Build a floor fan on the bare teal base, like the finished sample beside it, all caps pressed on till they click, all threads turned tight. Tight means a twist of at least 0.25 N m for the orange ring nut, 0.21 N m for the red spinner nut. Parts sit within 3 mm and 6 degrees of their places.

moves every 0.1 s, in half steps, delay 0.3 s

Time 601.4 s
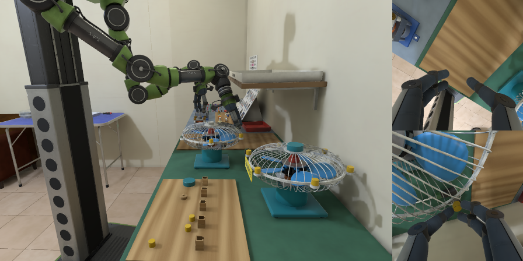C515 R547563509539591516508479597009t500484646i512514647m488507645e445499488 L508557579500600500544500410032t500525645i512476646m488476646e422532574

Rt500498500
hold
R497494500
R496480499501500499500t500499500
R494462497t500496500i500503500m500507501
R484450485499498499500t500499500i500503499m500508501
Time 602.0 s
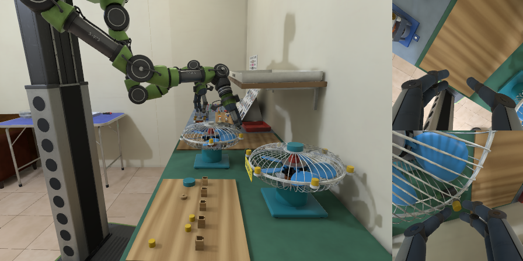C515 R547563509539591516508479597016t500480646i512517647m488510645e445499488 L508557579500600500544500410032t500525645i512476646m488476646e422532574

R470446467496494499500t500501500i500502499m500507501
R449450437493490499500
R435456411492488500500m500502500
R425468387489486503500
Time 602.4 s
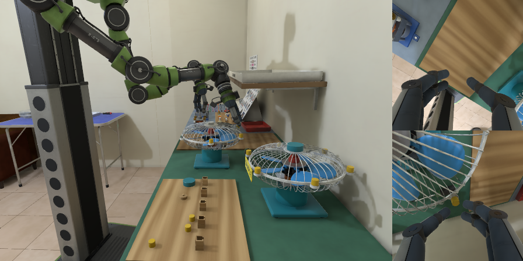C515 R546557508539590516508479598022t500478646i512519647m488516646e442503486 L508557579500600500544500410032t500525645i512476646m488476646e422532574

R420480372487484505500m500501500
R420494366488484508500
R421504365488484508500
R424510364489484509500
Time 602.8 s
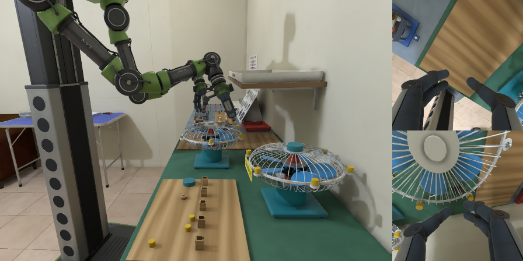C515 R535550492538592514500485599022t500480646i512519647m488518646e431515477 L508557579500600500544500410032t500525645i512476646m488476646e422532574

R424516364489484509500
R425520363491484510500
R427526364491484510500
R428528363491486510500
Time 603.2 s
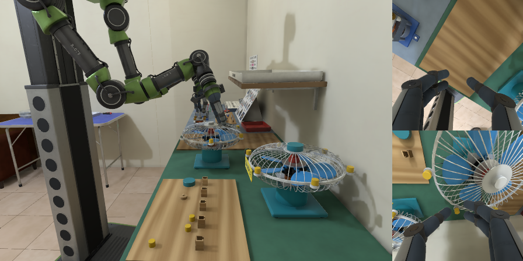C515 R522551468532594511491491599022t500480646i512519647m488519646e419523468 L508557579500600500544500410032t500525645i512476646m488476646e422532574

R428530366491486510500
R429532364492486512500
R428534366492484512500
R429536364492484512500
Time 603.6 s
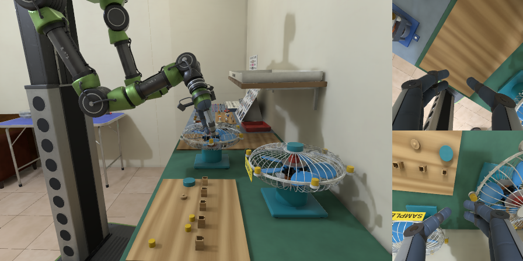C515 R509555444525596509482496598022t500480646i512519647m488519646e409528461 L508557579500600500544500410032t500525645i512476646m488476646e422532574

R429540367492484512500
R431542368492486512500
R431544368492486512500
R434548368492486512500
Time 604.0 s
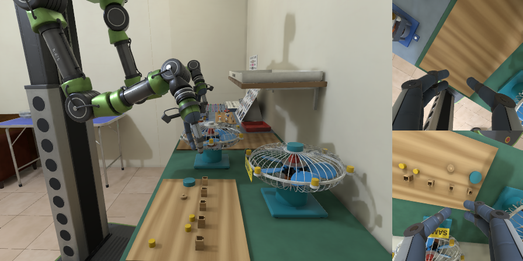C515 R497561420517598507472498596022t500480646i512519647m488519646e402530456 L508557579500600500544500410032t500525645i512476646m488476646e422532574

R432552370492486512500
R434556371492486512500
R435560375493486510500
R442562389496486510500
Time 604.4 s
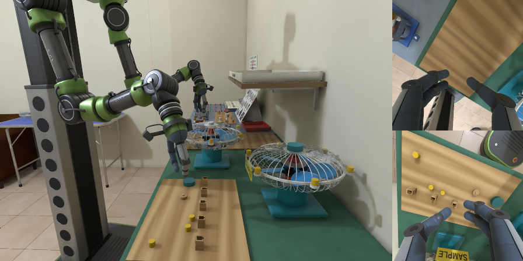C515 R486570397510599504464500593022t500480646i512519647m488519646e399530451 L508557579500600500544500410032t500525645i512476646m488476646e422532574

R451562406495488509500
R463554434496492507500
R476544456
R486526479
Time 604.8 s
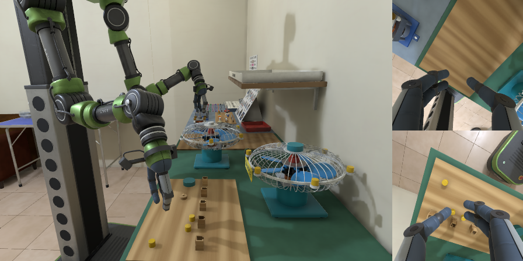C515 R475581376503600502456499590022t500480646i512519647m488519646e399529445 L508557579500600500544500410032t500525645i512476646m488476646e422532574

hold
hold
hold
hold
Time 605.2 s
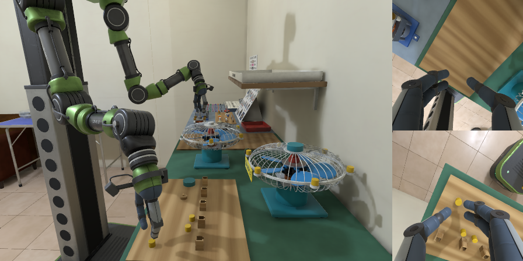C515 R471588368500600501454499589022t500480646i512519647m488519646e400528442 L508557579500600500544500410032t500525645i512476646m488476646e422532574

hold
hold
R500498503
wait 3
R499512501
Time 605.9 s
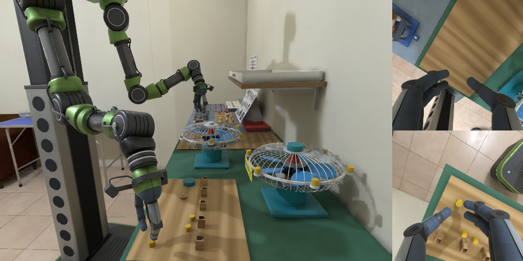C515 R471588368500600500454500589022t500480646i512519647m488519646e400528442 L508557579500600500544500410032t500525645i512476646m488476646e422532574

R497524500
R497532500
R497530500
R499528501
R499524501
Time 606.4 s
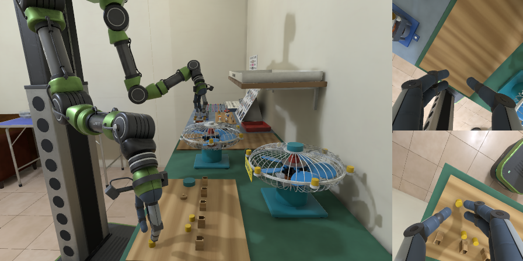C515 R471591368500600501454500589022t500480646i512519647m488519646e400528442 L508557579500600500544500410032t500525645i512476646m488476646e422532574

R499516501
hold
hold
Rt500504500i500496500m500497500
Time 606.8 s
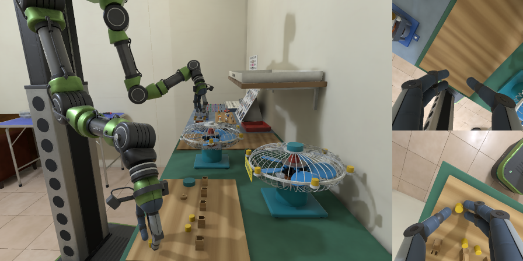C515 R471596368500600501454500589022t500480646i512519647m488519646e400528442 L508557579500600500544500410032t500525645i512476646m488476646e422532574

Rt500505500i500495500m500496500
Rt500505500i500495500m500496500
Rt500505500i500495500m500496500
Rt500505500i500495500m500496500
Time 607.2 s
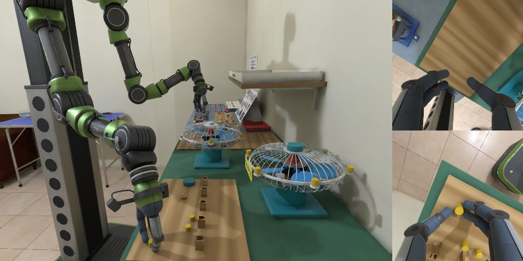C515 R471596368500600500454500589017t500483646i512517647m488517646e400528442 L508557579500600500544500410032t500525645i512476646m488476646e422532574

Rt500505500i500495500m500496500
Rt500500499i500499500m500496500
Rt500499499i500500499m500495500
Rt500504499i500497499m500499500
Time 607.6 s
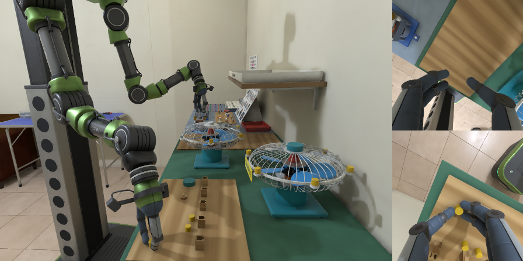C515 R471596368500600500454500589008t500487646i512513647m488512646e400528442 L508557579500600500544500410032t500525645i512476646m488476646e422532574

Rt500509498i500494498m500498499
Rt500510497i500493498m500498498
Rm500496498
Rt500507497
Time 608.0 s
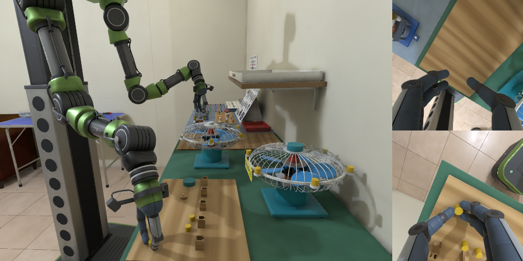C515 R471596368500600500454500589007t500488646i512512647m488511647e400528442 L508557579500600500544500410032t500525645i512476646m488476646e422532574

Ri500492497m500495498
hold
hold
R499480501500498500500
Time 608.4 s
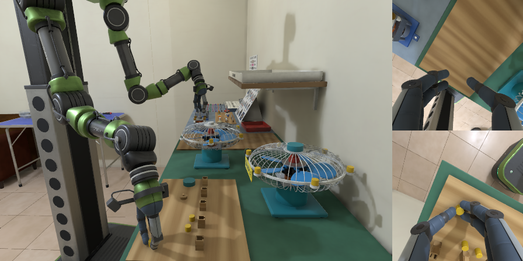C515 R471596368500600500454500589006t500489645i512513647m488511646e400528442 L508557579500600500544500410032t500525645i512476646m488476646e422532574

R499462504
R504444520
R510436542500496500500
R520430573500492500500
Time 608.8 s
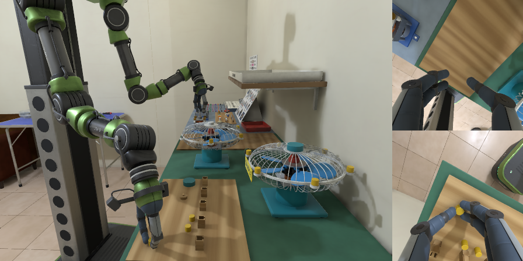C515 R471594368500600500453500588005t500489645i512512647m488511646e400528442 L508557579500600500544500410032t500525645i512476646m488476646e422532574

R527426598500490500500
R532424616500488500500t500507497i500491497m500494498
R535426627500488500500t500508496m500493497
R535432633501486501500t500509496i500490496
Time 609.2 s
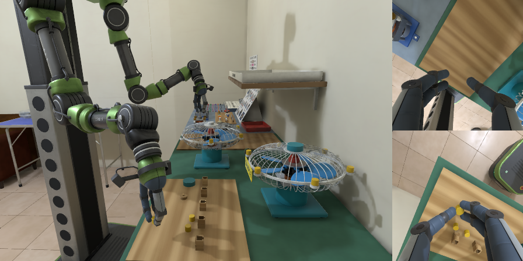C515 R474582379500600500450500587005t500489645i512512647m488511646e397530448 L508557579500600500544500410032t500525645i512476646m488476646e422532574

R537436634501486501500
R538440636501486501500
R540442637500486500500
R540444637501486499500
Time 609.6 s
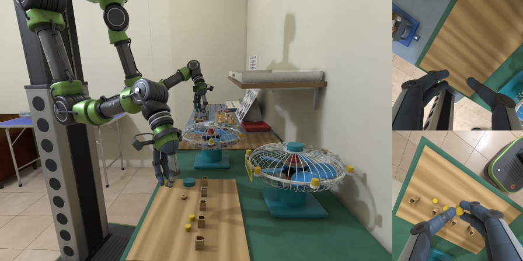C515 R480570402500600500443500582005t500489645i512512647m488511646e395531454 L508557579500600500544500410032t500525645i512476646m488476646e422532574

R538448639503486500500
R538450639503486500500
R540452640503486500500
R540456640501486501500
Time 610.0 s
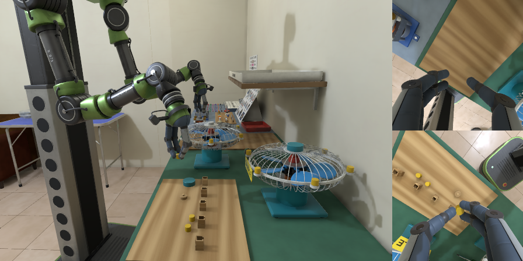C515 R487560426500600499437501577005t500489645i512512647m488511646e396531459 L508557579500600500544500410032t500525645i512476646m488476646e422532574

R541458641501484501500
R541460641500484500500
R541462641501484499500
R543468643501486499500t500505498i500493497m500496498
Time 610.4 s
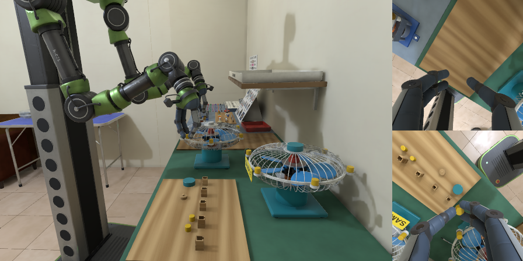C515 R495552450500600500430500571005t500489645i512512647m488511646e403530463 L508557579500600500544500410032t500525645i512476646m488476646e422532574

R543472643503486500500
R544480644501486501500
R544486644503484500500t500506498
R544494644501484499500
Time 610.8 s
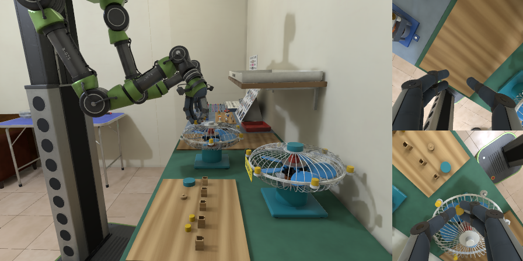C515 R502547476500600499424500565005t500489645i512512647m488511646e412527471 L508557579500600500544500410032t500525645i512476646m488476646e422532574

R544504641501484499500t500507498i500492498m500495499
R544518641501486499500t500509497i500492497m500495498
R544530636501486499500i500491497m500494498
R539542620501486499500
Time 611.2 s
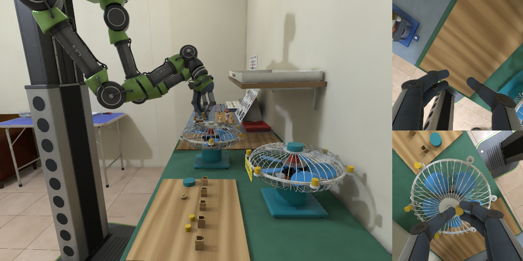C515 R510545501500600500418500557005t500489645i512512647m488510646e421521481 L508557579500600500544500410032t500525645i512476646m488476646e422532574

R534550599501488499500
R524548568
R515540543501496499500
R505524521
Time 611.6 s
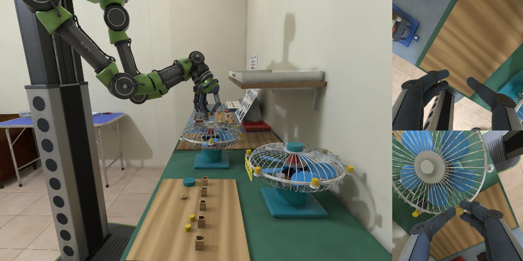C515 R518552523500600499414500550005t500489645i512512647m488510646e428513491 L508557579500600500544500410032t500525645i512476646m488476646e422532574

R499512507t500507497i500492497m500495498
Rt500506498i500493497m500496499
hold
hold
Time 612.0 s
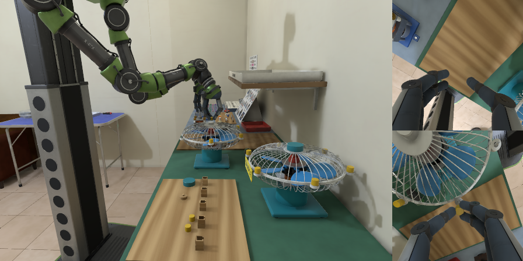C515 R520558529500600500413500549005t500489645i512512647m488510646e430511494 L508557579500600500544500410032t500525645i512476646m488476646e422532574

hold
hold
R498498496
R497498494
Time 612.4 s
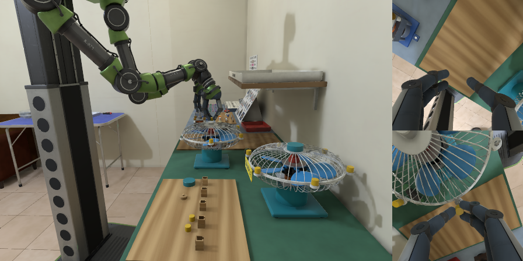C515 R520558529500600500413500549005t500489646i512512647m488511646e430511494 L508557579500600500544500410032t500525645i512476646m488476646e422532574

hold
hold
hold
R497510500497500503500
R499518501492500506500
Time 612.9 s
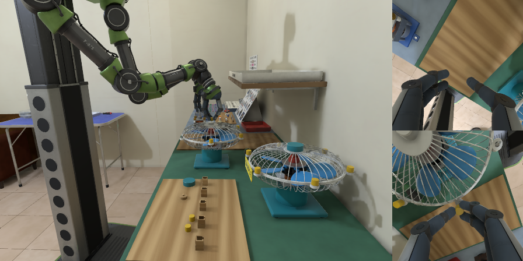C515 R520558529500600500413500549005t500489646i512512647m488511646e430511494 L508557579500600500544500410032t500525645i512476646m488476646e422532574

R499522501492500506500
R500516500
R499514499497500503500
R497510497
R497510497
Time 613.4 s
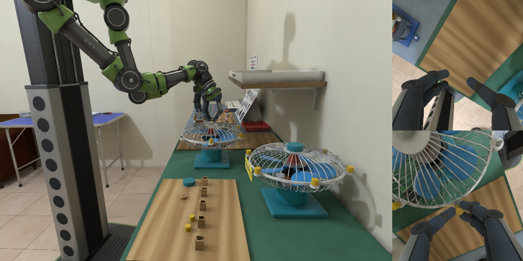C515 R520561529497600496413499549005t500489646i512512647m488511646e431509496 L508557579500600500544500410032t500525645i512476646m488476646e422532574

R497510497
hold
R497504500
hold
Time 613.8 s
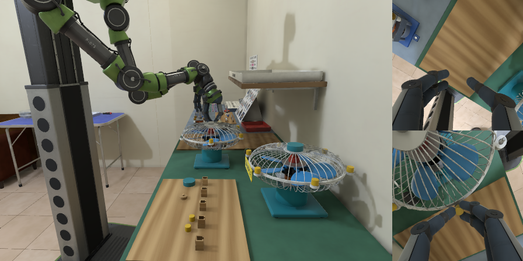C515 R520563529496600495413499549005t500489646i512512647m488511646e432509496 L508557579500600500544500410032t500525645i512476646m488476646e422532574

hold
hold
Rt500503499i500497499m500498499
R497498497t500501500i500499500m500500501
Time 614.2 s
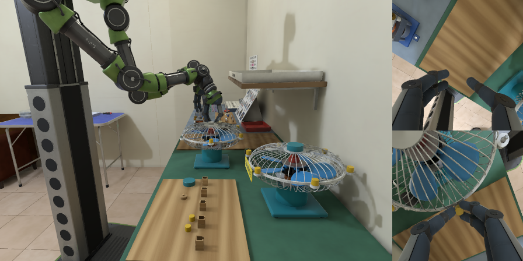C515 R520564529496600495413499549005t500489646i512512647m488510646e432508496 L508557579500600500544500410032t500525645i512476646m488476646e422532574

Rt500498500i500501500m500502500
Rt500497500i500503500m500503500
Rt500496500i500504500m500504500
Rt500496500i500504500m500505500
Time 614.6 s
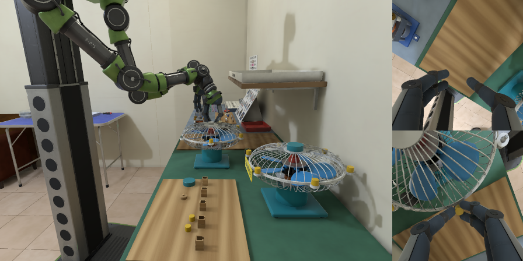C515 R520564529496600495413499549007t500488646i512513647m488511647e432509496 L508557579500600500544500410032t500525645i512476646m488476646e422532574

Ri500502500m500503500
hold
hold
hold
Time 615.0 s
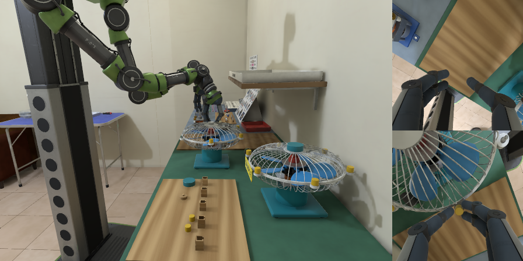C515 R520564529496600495413499549015t500484646i512517647m488515646e432509496 L508557579500600500544500410032t500525645i512476646m488476646e422532574

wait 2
R499488499
R499470499
R495452490500502497500t500497499i500502499m500503500
R492442473500508497500
R486436447500520494500i500502500
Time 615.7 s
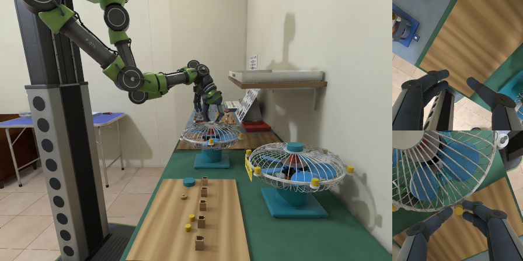C515 R520562529496600495413499549017t500483646i512517647m488516646e432509496 L508557579500600500544500410032t500525645i512476646m488476646e422532574

R481434414500532492500t500499500
R475438385500542489500
R470450364500550489500
R469464354500554489500
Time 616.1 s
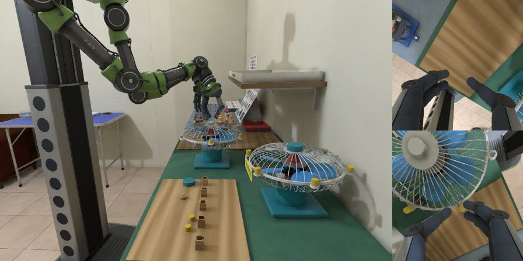C515 R518552522499600496418502557022t500480645i512519647m488519647e430512493 L508557579500600500544500410032t500525645i512476646m488476646e422532574

R468480348501556487500
R468496346501556487500
R468508346502556486500
R467520347504556487500
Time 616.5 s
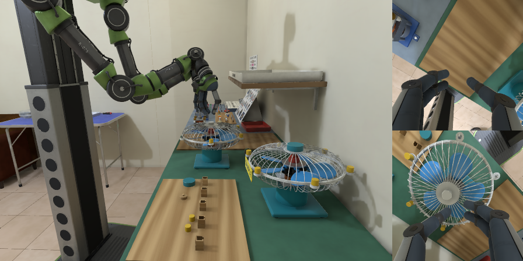C515 R514545497505600496440507579022t500480645i512519647m488519647e424518483 L508557579500600500544500410032t500525645i512476646m488476646e422532574

R468528348504556487500
R467534350505556488500
R468540351505554488500
R467544353507554487500
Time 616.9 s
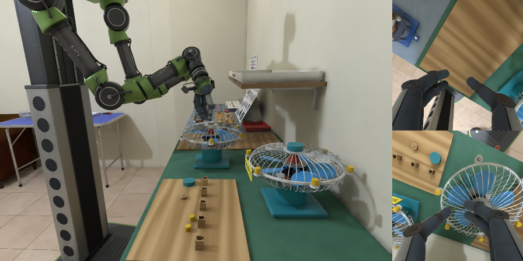C515 R509548470512599496470508595022t500480645i512519647m488519647e418524472 L508557579500600500544500410032t500525645i512476646m488476646e422532574

R469548354507552487500
R469552357508552486500
R469556357509550487500
R469560360509550487500
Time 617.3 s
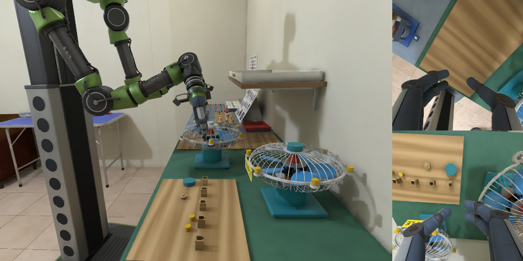C515 R504555444518598495503504600022t500480645i512519647m488519647e412527464 L508557579500600500544500410032t500525645i512476646m488476646e422532574

R470564361511550488500
R470570364511548488500
R471574367511548488500
R472576377509544490500
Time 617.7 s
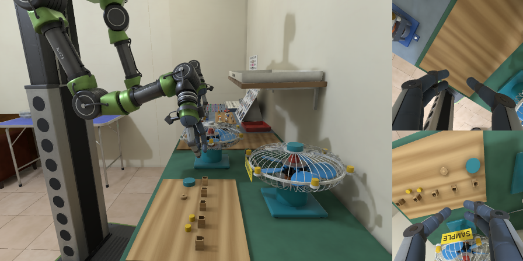C515 R500566420524597495533497594022t500480645i512519647m488519647e409527457 L508557579500600500544500410032t500525645i512476646m488476646e422532574

R476574393509538490500
R481568420507528493500
R485556445504520496500
R492538468503512497500
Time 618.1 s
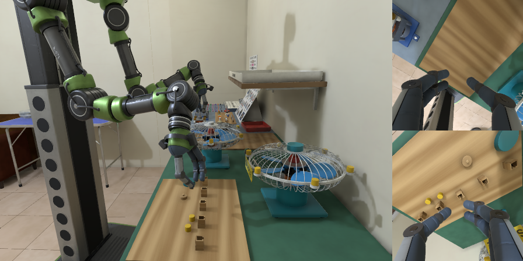C515 R496579397529596495557487581022t500480645i512519647m488519647e410526449 L508557579500600500544500410032t500525645i512476646m488476646e422532574

hold
hold
R497498500499500499500
R499498501
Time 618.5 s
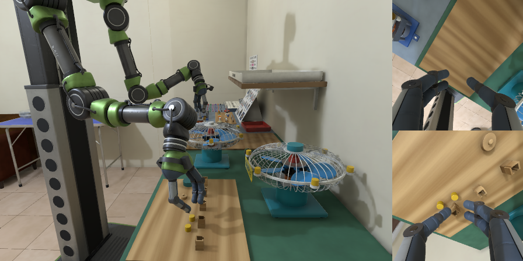C515 R494587390530595495564484575022t500480645i512519647m488519647e412525446 L508557579500600500544500410032t500525645i512476646m488476646e422532574

hold
R499506501
R497518500
R497528500
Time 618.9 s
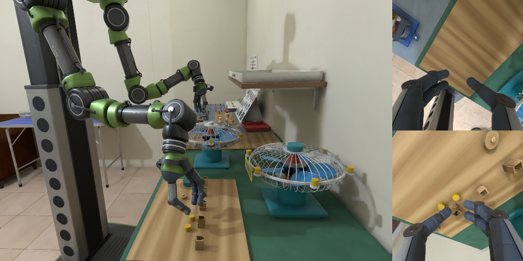C515 R494587390531595494564484575022t500480645i512519647m488519647e411525446 L508557579500600500544500410032t500525645i512476646m488476646e422532574

R499530499
R499528499
R499526501
R499520501
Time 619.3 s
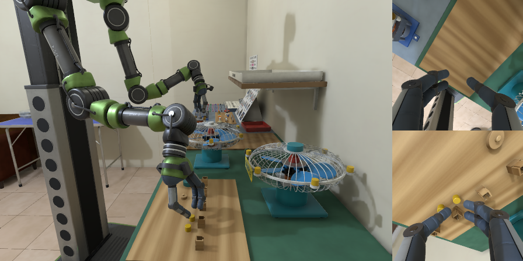C515 R494592390531595494564484575022t500480645i512519647m488519647e412525446 L508557579500600500544500410032t500525645i512476646m488476646e422532574

R499510501
hold
R497500500
Rt500504500i500495500m500495500
